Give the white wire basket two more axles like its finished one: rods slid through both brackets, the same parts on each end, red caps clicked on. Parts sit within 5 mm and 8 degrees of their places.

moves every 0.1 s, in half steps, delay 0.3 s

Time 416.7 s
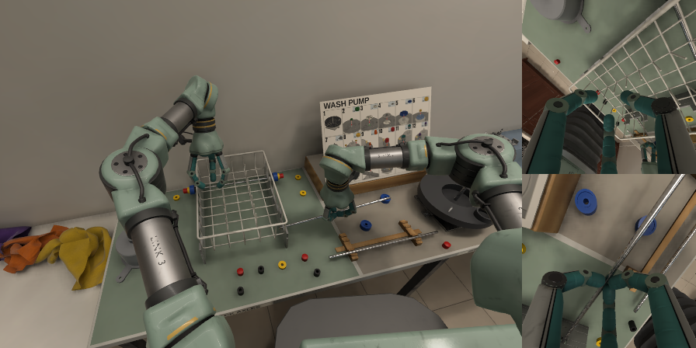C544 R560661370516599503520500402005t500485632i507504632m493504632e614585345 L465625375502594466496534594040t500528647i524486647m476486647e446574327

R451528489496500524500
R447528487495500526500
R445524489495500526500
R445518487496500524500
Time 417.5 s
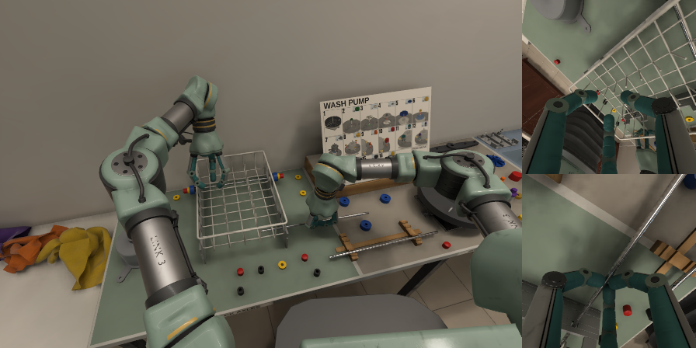C544 R544669367497600499521499402005t500485632i507504632m493504632e612596346 L465625375502594466496534594040t500528647i524486647m476486647e446574327

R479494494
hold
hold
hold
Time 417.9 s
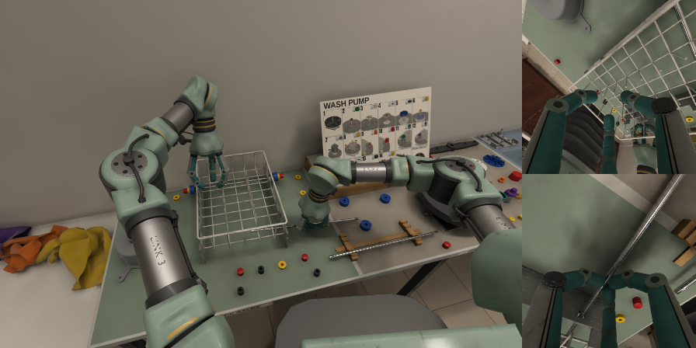C544 R538670366491600498521500402005t500485632i507504632m493504632e609599346 L465625375502594466496534594040t500528647i524486647m476486647e446574327

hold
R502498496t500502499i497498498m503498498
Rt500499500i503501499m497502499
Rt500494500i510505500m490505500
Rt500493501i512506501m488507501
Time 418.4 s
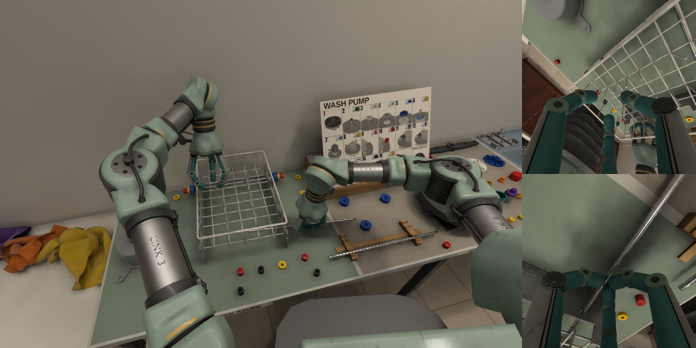C544 R535669365490600498521500402005t500485632i507504632m493504632e608599347 L465625375502594466496534594040t500528647i524486647m476486647e446574327

hold
hold
Rt500499500i502501500m498501500
hold
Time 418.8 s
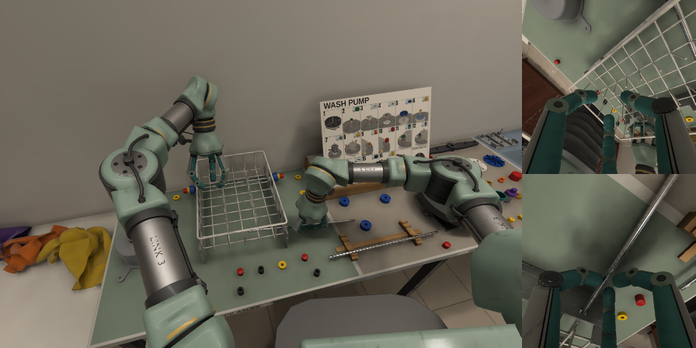C544 R535669365490600498521500402015t500482632i512507632m488507632e608600347 L465625375502594466496534594040t500528647i524486647m476486647e446574327

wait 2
R504490498
R506480499500502502500
R516468502
R530462503500502504500
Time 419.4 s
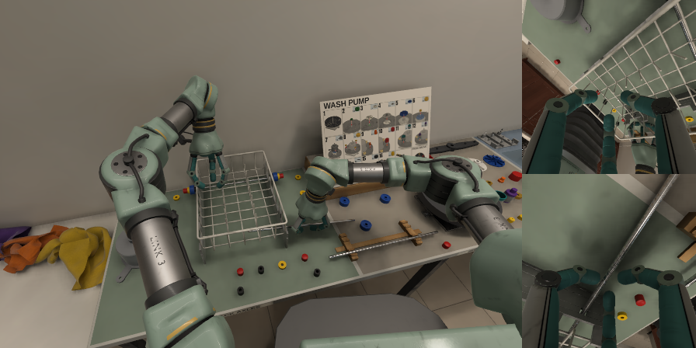C544 R535669365490600498521500402028t500478633i519511633m481511633e608600347 L465625375502594466496534594040t500528647i524486647m476486647e446574327

R556464508498502504500
R587470515497502506500
R613480519
R632486523500502504500
